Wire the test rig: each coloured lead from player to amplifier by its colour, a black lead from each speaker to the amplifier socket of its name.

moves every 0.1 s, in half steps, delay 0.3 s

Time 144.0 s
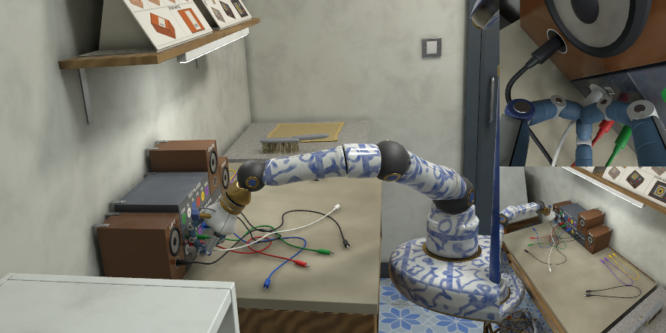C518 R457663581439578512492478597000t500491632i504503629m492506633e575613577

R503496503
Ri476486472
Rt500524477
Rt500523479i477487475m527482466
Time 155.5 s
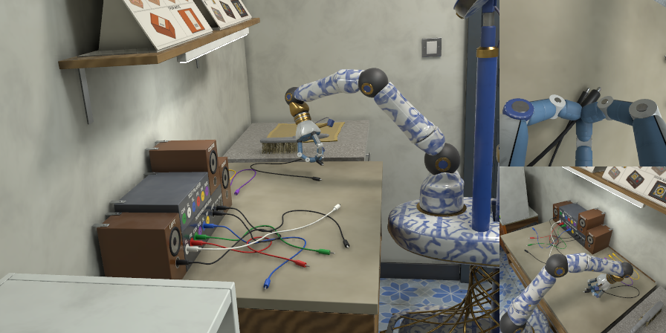C518 R550660739524584451439473425001t500490632i506503629m492506632e596592718

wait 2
R492488487500502500500e497500489
R482478471500508500500
R465478446498528499500
R453484427497550497500
R448490417497562497500t500507496i495497497m509493493
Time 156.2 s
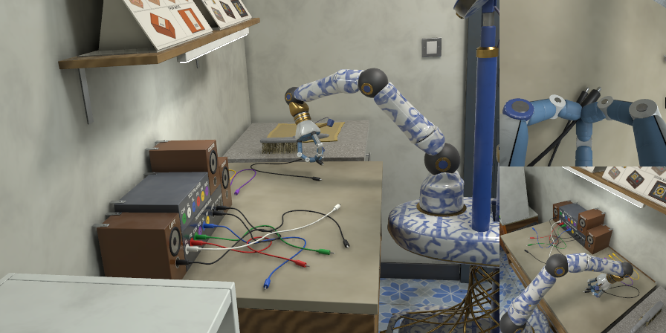C518 R549659738524584451439473425001t500490632i506503629m492506632e595592717

R451494418497566497500t500508495i494497496m510493492
R454496423496568499500t500509494i493496495m511492490
R456498429494568498500t500510494i492496495m512491490
R458498429494570498500e547470459
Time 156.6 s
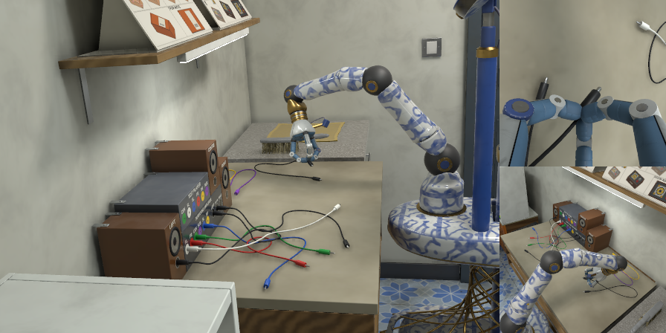C518 R540656724509583445419474447001t500490632i506503629m492506632e599588712

R460496432496570499500
R463496435496568501500i492495494
R463498435496566501500
R461498432496568501500
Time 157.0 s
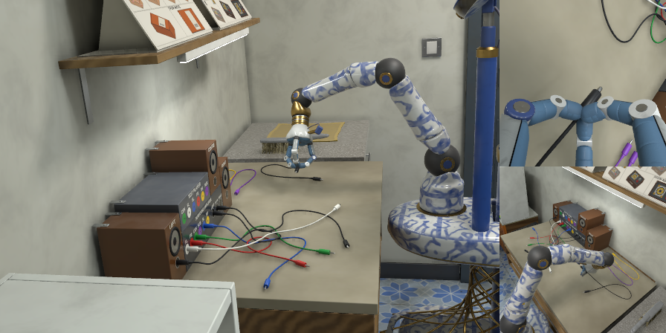C518 R529655708483581445403475494001t500491633i505503630m492507633e607582703

R461498432497568503500
R458498435497568503500
R453498434497568503500
R444498433497568503500
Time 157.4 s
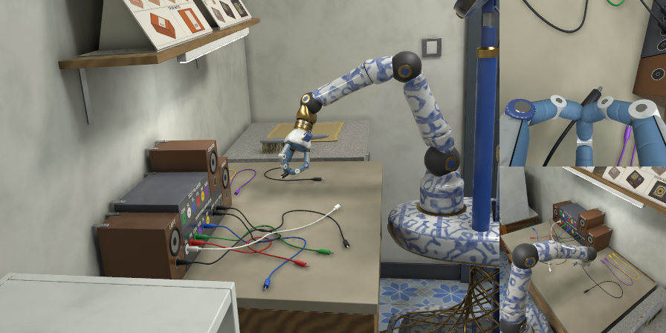C518 R520655694459580457412477541001t500491633i505503630m493507633e618577697

R437496437496566505500e481524411
R422498442496566507500e465546379
R413500452497564508500
R417512472500554506500
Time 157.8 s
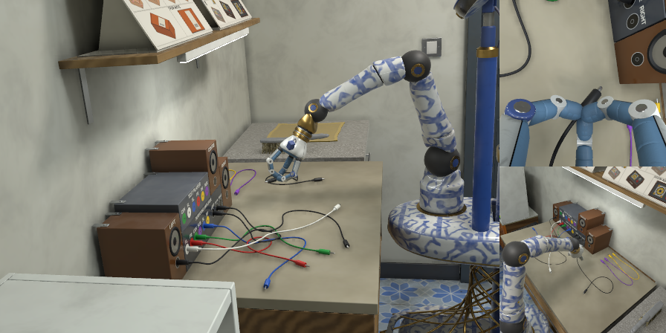C518 R509655681442579480442478579001t500491633i505503630m493507633e621577689

R427528490500544506500
R451532503501524504500
R473526504
R490514505t500509494i493496495m511491490
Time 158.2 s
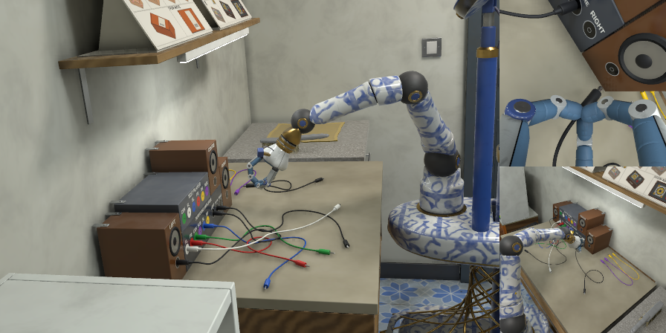C518 R492656672437577506483478596001t500491633i505503630m493507633e611590664

Rt500507495i495497497m509492492
hold
hold
R494500504499498502500
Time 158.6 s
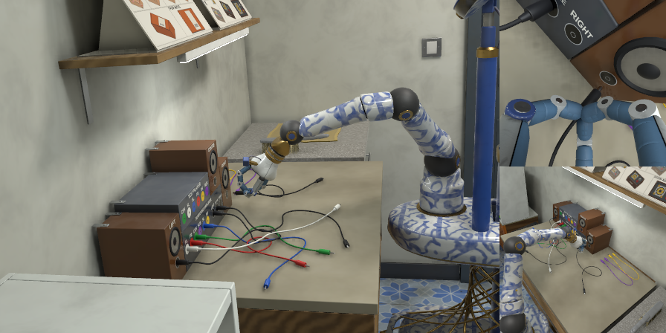C518 R485661673437576513494478597001t500491633i505503630m493507633e604598658

R487502508499496502500
R484502509500496500500
R485502506500496500500
R490504505
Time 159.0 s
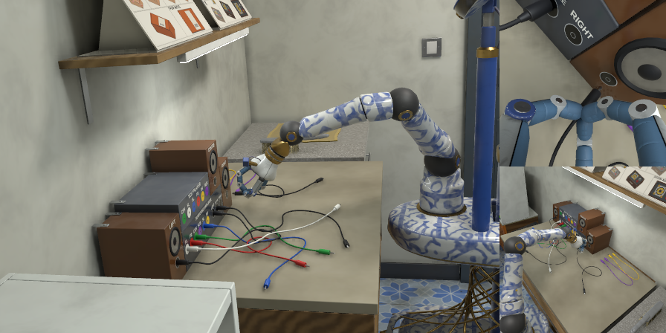C518 R484661673436576513494478597001t500491633i505503630m493507633e604598659

R492506506
R494506506
R494504506
R494502504
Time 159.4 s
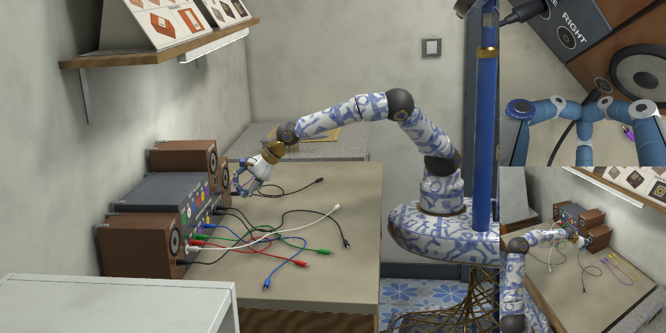C518 R481662674436576511491478597001t500491633i505503630m493507633e601598661

R495500503
R493500502t500508494i493496495m510492491
R491498501t500509494m512491490
Rt500510493i491495494m513490489
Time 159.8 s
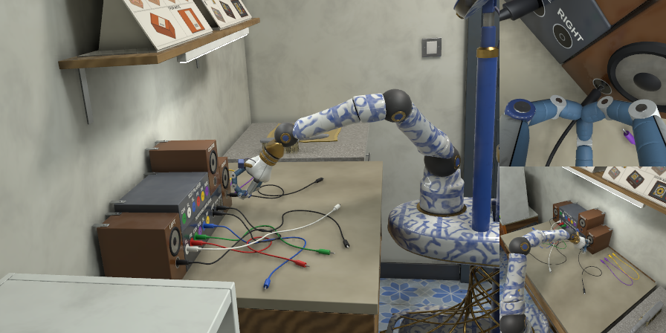C518 R480663675436576511491478597001t500491633i505503630m492507633e600599661

hold
hold
hold
R492500504
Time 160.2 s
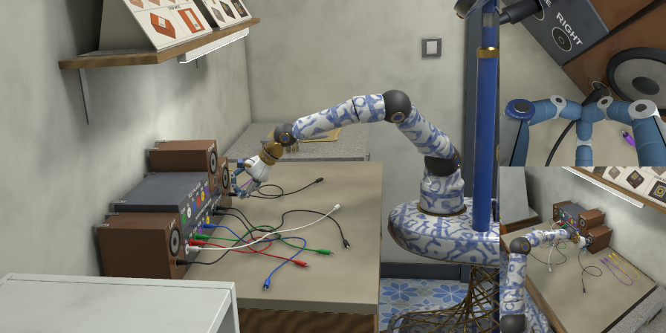C518 R479663675436576511491478597001t500491633i505503630m492506633e599600661

R491500503
hold
R492502506
hold
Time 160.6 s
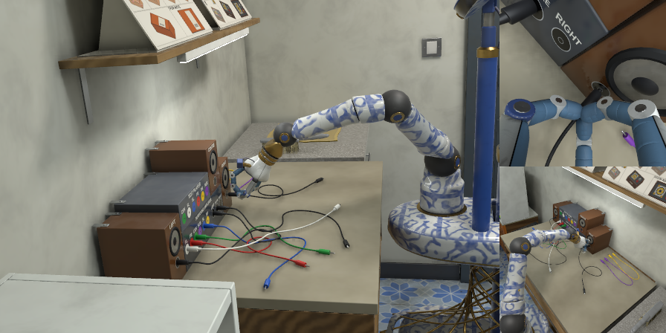C518 R479663675436576511491478597001t500491633i505503630m492506634e599600661

hold
R492502506t500513491i489493491m516489485
R491502508t500520483i481489480m524485473
R489502509t500524478i477486472m529482464
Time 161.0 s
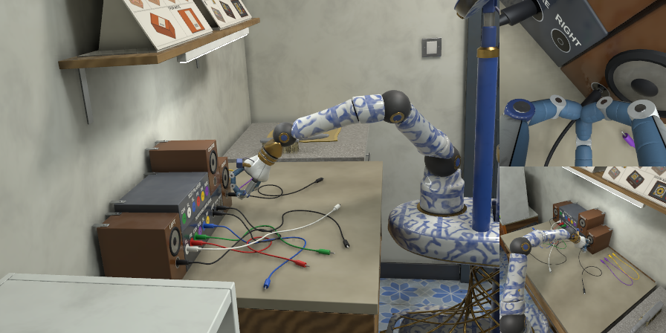C518 R479662675436576511491478597001t500491633i505503630m492506634e599600661

R484504509i476486472
R482504509t500524478
R482504509
R485504508
R483504507
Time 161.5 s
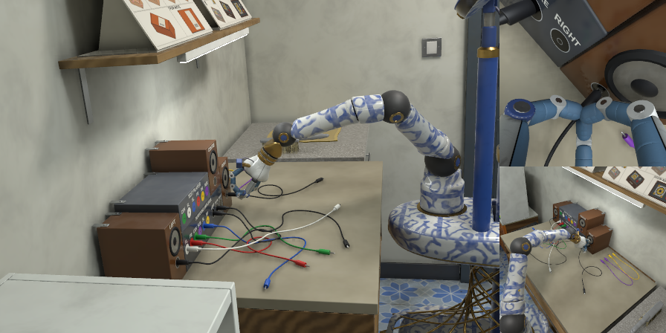C518 R479663675436576511491478597000t500491633i504503629m492506633e598600662

hold
Ri477486473
R491502508
R498500506
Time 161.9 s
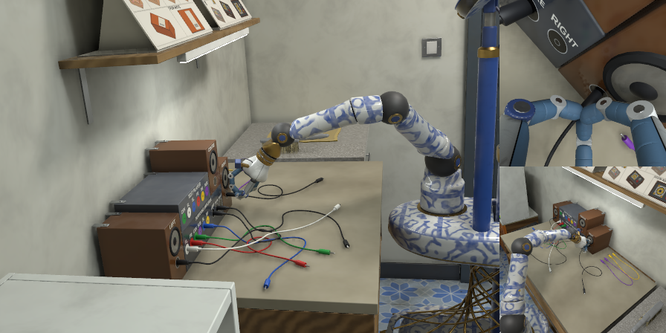C518 R478663675436576511490478597000t500491632i504503629m492506633e597601662

R503500503
R506500502
Rm529481463
Rt500524478
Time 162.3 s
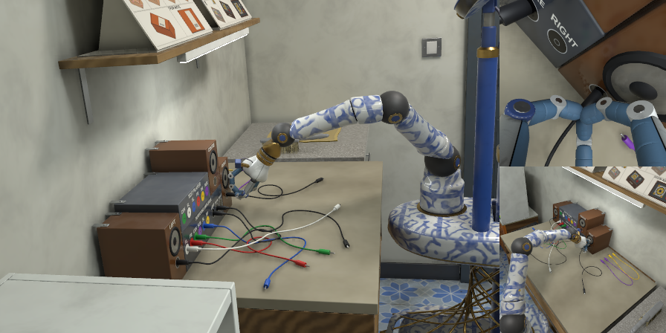C518 R478663676436576511491478597000t500491633i504503629m492507634e598600662

Rt500523479i477486474m528481465
R502498501t500520483i480488479m525483471
Rt500519485i482489482m523484474
Rt500516486i484490484m520485477
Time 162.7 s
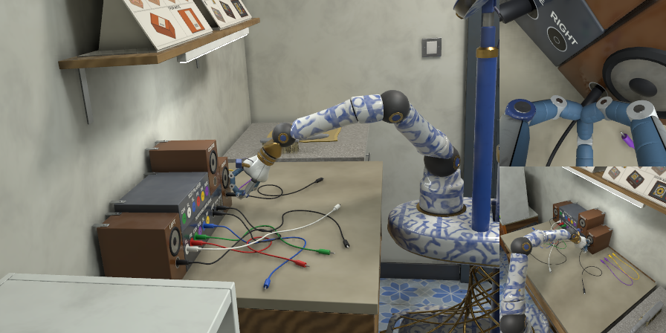C518 R478663676436576511491478597000t500492633i504503630m493507634e598600662

Rt500506493i495496493m509491487
Rt500493499i508504500m495500496
Rt500488501i513507502m489503498
Rt500488501
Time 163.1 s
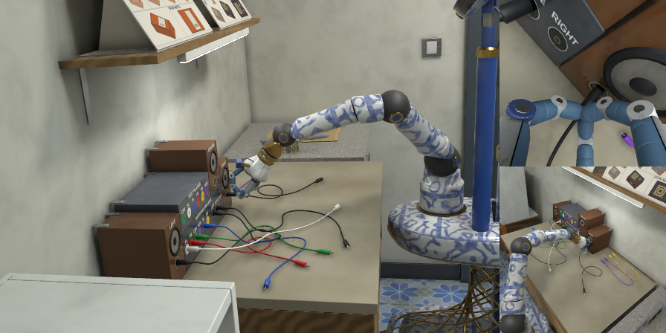C518 R479663676436576511491478597000t500492633i504503630m493507635e599600662

Rt500493501i508505503
hold
hold
R502500501
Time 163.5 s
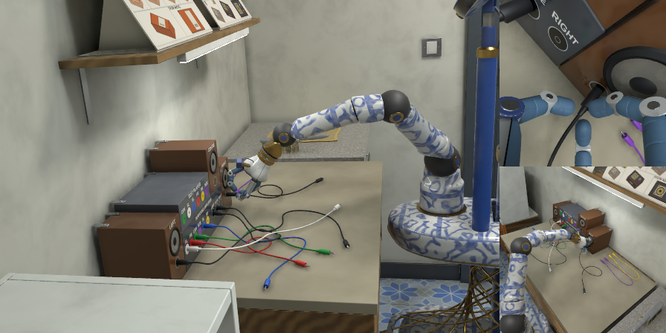C518 R479663676436576511491478597021t500480633i515509632m485509632e599600662

R504500499
R509496499
R516492497
R522484497
R525474494
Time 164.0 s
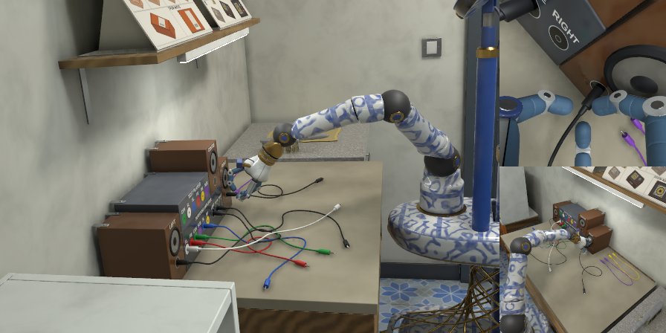C518 R479663676436576511491478597024t500480633i517510632m483510632e599599662

R525470494
R525470494
R518478496
hold
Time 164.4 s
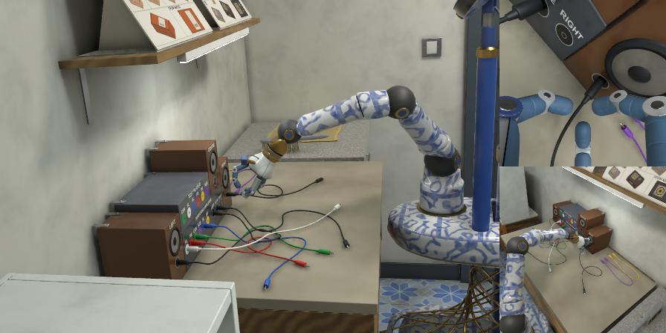C518 R483660675435576511491478597024t500480633i517510632m483510632e603596661

hold
hold
R504486512
R512472527500502500500
